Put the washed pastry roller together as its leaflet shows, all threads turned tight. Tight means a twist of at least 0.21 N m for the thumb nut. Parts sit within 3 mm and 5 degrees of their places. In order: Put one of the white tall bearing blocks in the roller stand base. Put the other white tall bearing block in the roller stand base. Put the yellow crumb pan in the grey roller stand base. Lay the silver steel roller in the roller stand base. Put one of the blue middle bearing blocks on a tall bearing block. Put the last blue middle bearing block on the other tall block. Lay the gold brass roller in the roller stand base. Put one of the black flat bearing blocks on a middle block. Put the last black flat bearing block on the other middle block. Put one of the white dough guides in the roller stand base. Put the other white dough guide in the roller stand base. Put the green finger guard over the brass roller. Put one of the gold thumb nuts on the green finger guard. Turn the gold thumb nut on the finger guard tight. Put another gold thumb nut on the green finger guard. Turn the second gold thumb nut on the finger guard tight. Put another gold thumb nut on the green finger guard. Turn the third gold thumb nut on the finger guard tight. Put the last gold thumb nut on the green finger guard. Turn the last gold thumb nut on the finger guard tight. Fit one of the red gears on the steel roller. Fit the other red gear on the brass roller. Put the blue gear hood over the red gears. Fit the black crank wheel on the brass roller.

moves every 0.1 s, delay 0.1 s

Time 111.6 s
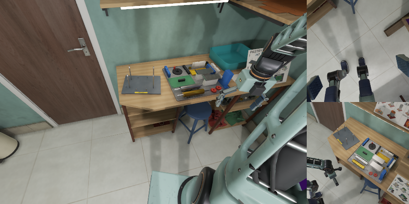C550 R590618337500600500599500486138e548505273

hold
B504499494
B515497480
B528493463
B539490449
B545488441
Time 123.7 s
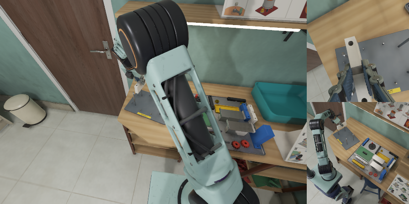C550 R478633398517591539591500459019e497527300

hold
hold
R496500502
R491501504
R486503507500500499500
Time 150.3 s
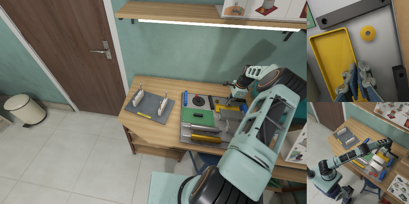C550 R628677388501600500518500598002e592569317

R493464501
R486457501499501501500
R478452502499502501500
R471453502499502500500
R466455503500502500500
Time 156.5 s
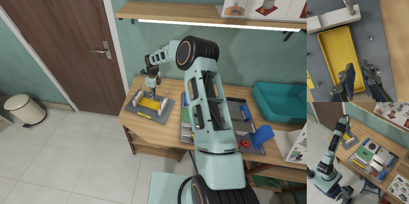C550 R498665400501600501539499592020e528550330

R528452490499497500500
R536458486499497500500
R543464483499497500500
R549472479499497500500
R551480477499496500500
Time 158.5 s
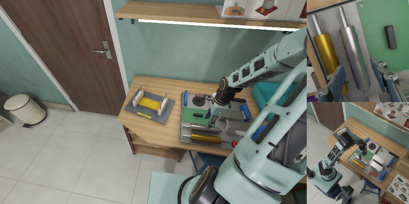C550 R577661343501600501517499599053e570519293

hold
hold
hold
R500503501
R500508501
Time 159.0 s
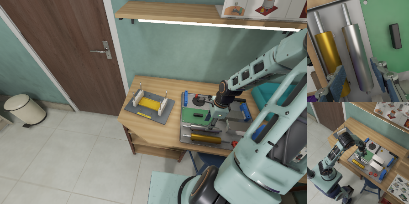C550 R577663342501600500516499599053e570519293

R501514502499500501500
R501519502
R500521501
R500520501
R500517501
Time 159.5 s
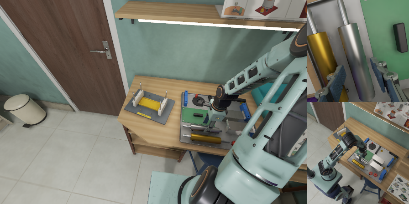C550 R577672343500600499516501599053e572525299

R500514500
R500509500
R499505500
R500502500
hold
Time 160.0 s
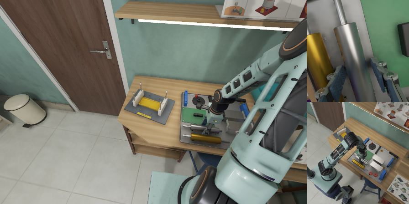C550 R577678343500600499516501599053e573529304

hold
R500500500500500500476
hold
hold
hold
R500500500
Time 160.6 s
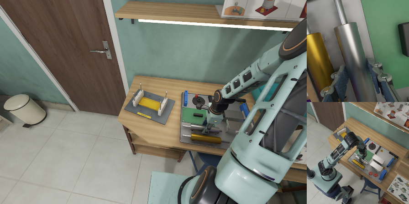C550 R577678343500600499516501599039e573529304

hold
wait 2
R500497500
R500492500
R498480501500501500500
R496468502500502500500
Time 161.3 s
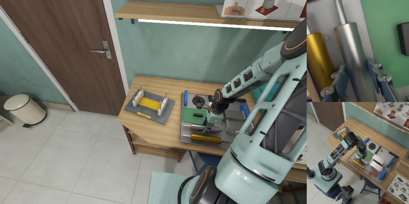C550 R577676343500600499517501599039e573528303

R491456506500502500500
R485450509500502500500
R478452513500503500500
R472455517500503500500
R466462521500503500500
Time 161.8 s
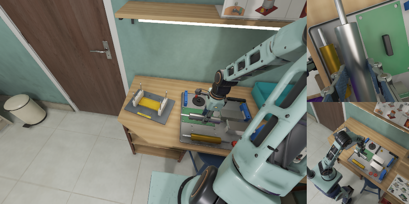C550 R569652348500600500522500598039e565516291

R461466524500503500500
R457472525500503500500
R456477526501503500500
R454482528501503501500
R453487528501503501500
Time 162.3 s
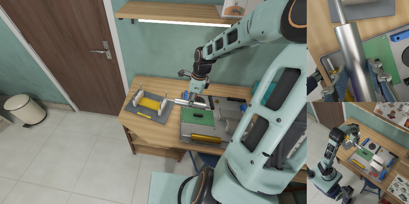C550 R546637361501600500527500596039e554513291

R452492529501503500500
R451495529500503500500
R452499529500503501500
R453504528501503501500
R453510528502503501500
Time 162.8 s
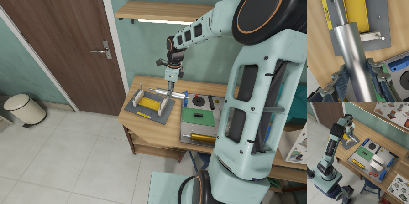C550 R520635377501600499533501594039e545519304

R456516526501503500500
R461524524501503500500
R465530522501503501500
R473532516501502501500
R482532512501502501500
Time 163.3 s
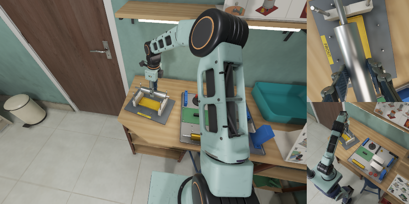C550 R497648390501600499539500592039e532534320

R490524507502502501500
R496515503
R499505500
R501500499500500500500
hold
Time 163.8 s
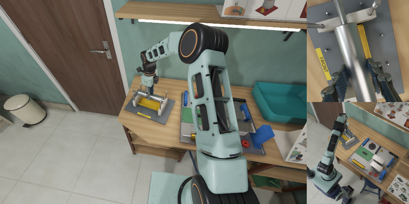C550 R493658392500600501541499591039e528542326

hold
R500500500
R500504500
R500509500
R500513499
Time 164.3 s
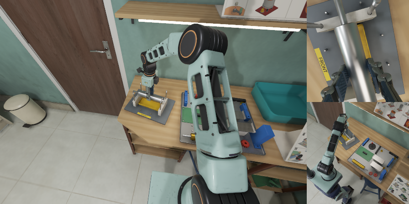C550 R493660393500600501541499591039e528543326

R500514499
R500512499
R500506500
R500502500
R500500500
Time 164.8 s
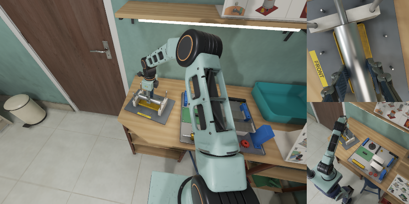C550 R493667392500600501541499591039e527546328

hold
hold
R500500499500500500510
hold
hold
hold
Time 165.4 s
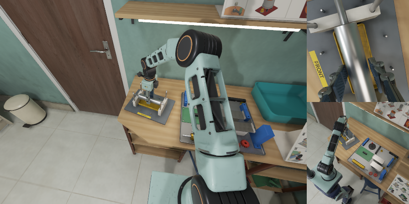C550 R493667393501600501541499591049e527547329

R501499500
R501497500
R500491500500501500500
R501484500
R506476503500504500500
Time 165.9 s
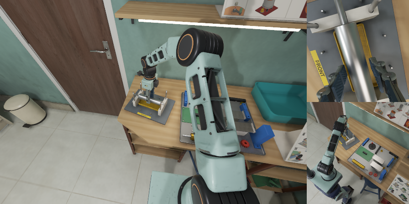C550 R493664393500600501541499591049e527545328

R513471508500509500500
R523472513499515500487
R534476519499521500500
R544483523500524500500
R549489525500526500500
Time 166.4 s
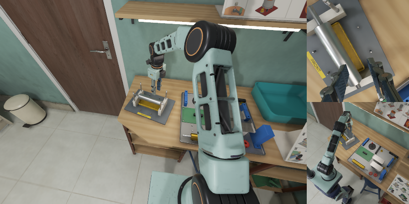C550 R506650400501600500564499577036e531541325

R552494524500526500500e521512508
R552499523500526500500e521515509
R554502521500526500500
R555505518500527500500
R554510511500527500500
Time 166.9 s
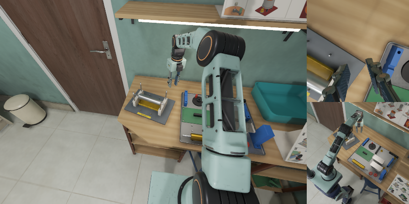C550 R534649412500600500593500536036e542547329

R551515501501526500500
R542518491501524499500
R530518482500522499500
R518516480500518500500
R508511484500511500500
